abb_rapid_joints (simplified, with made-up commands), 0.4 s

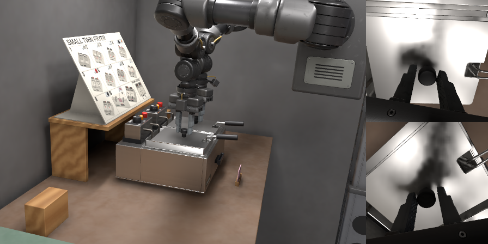R joints 92 12 -116 93 -64 0 97, 509 -106 968, 0 1 -100, -96 27 0, 33. L joints 95 4 -122 96 -59 2 -92, 485 65 969, -1 1 -100, -100 5 1, 33. Torso joints 873. Base. Camera 0 1235 1378, 37 -88 -29, -91 -40 6
T_ROB_R: MoveAbsJ [91.5,11.7,-116.0,93.3,-64.0,0.2,97.1], v10, fine, tool0;
T_ROB_R: g_MoveTo 32.6;
T_ROB_L: MoveAbsJ [95.1,4.1,-121.7,95.6,-58.8,2.4,-92.1], v10, fine, tool0;
T_ROB_L: g_MoveTo 32.5;
Set_torso [872.9];
Set_base [0.0,0.0,0.0];

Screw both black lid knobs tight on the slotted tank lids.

T_ROB_R: MoveAbsJ [95.6,9.6,-123.3,94.4,-57.2,3.1,43.5], v80, fine, tool0;
T_ROB_L: MoveAbsJ [90.0,6.9,-113.0,94.7,-67.2,-1.9,-38.5], v100, fine, tool0;
Set_base [0.1,0.0,0.0];
